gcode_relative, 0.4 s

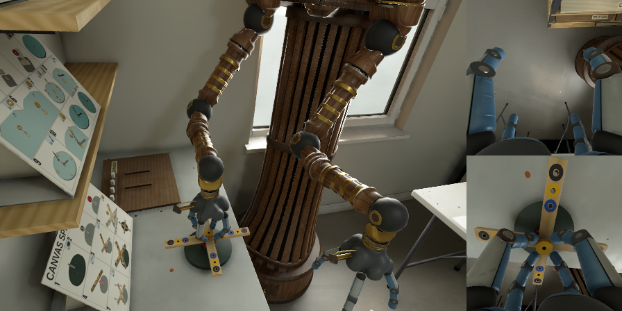R 655 -75 97, 0 0 -100, -99 -16 0, 42, tips 0 -31 179, 31 0 179, 0 31 179, -31 0 179. L 603 407 138, 0 0 -100, 0 -100 0, 195, tips 0 110 179, 110 0 179, 0 -110 179, -110 0 179. Base. Camera 1212 302 869, -74 -40 -55, -51 85 7

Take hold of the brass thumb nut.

T1 G91 G1 X0.4 Y0.7 Z-0.5 A0.0 B0.1 C-2.0 S30.1
T1 M100 (thumb) 0.0 7.7 0.0
T1 M100 (index) -6.6 0.0 0.2
T1 M100 (middle) 0.0 -5.8 0.1
T1 M100 (ring) 7.6 0.0 0.1
